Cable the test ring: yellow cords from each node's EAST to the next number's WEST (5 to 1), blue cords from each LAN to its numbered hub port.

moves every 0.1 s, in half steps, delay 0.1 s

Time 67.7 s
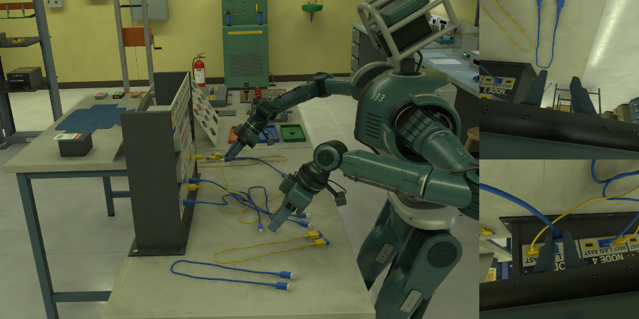C522 R482665662433571480529500404013e575616723 L516646506445582515474500403037e612609463

R446504498500536500500
R444508499500522500500
R446508500
R454508500
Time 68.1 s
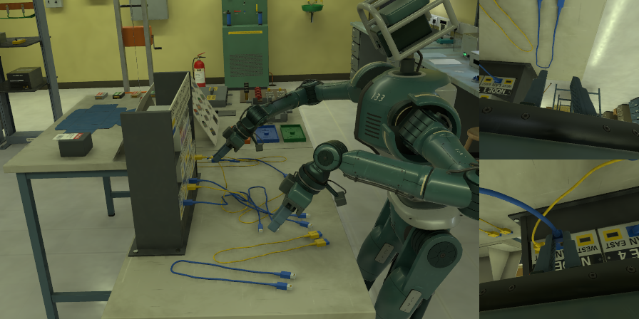C522 R472665661430571498503500400013e563621714 L516646506445582515474500403037e612609463

R468506501
R482504501
hold
hold
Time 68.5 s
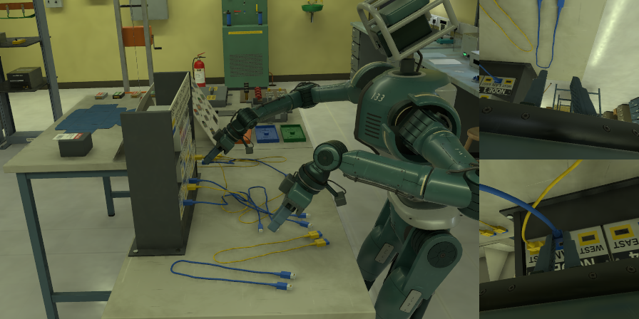C522 R464667661429571500501500400013e559622711 L516646506445582515474500403037e612609463

R500500502
hold
R498500502500502500500
R492498501
R486498501498502500500
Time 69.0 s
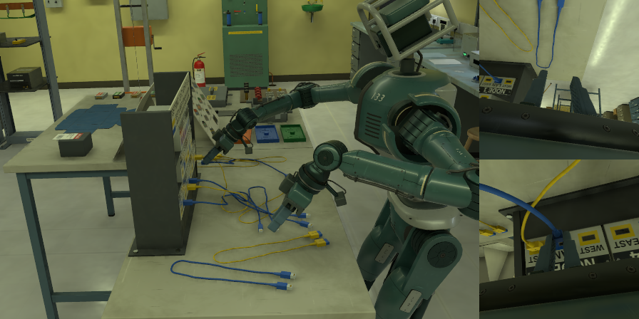C522 R463667661429571500500500400013e559622710 L516646506445582515474500403037e612609463

R486498501
R488500499
R488500499
R486500499
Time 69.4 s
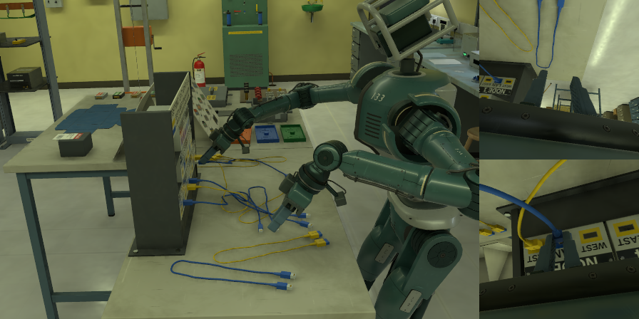C522 R460667661429571500499499400013e558622709 L516646506445582515474500403037e612609463

R482500501
R478502502
R474504502
R476504502
